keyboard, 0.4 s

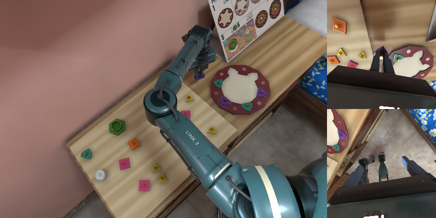R 527 615 355, 0 100 0, 100 0 5, 110. L 64 753 528, 1 100 0, 94 -1 34, 11. Base. Camera 1668, -10 89 44, 99 11 0

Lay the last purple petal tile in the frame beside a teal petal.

L> d88 f2 w30 e4 x3
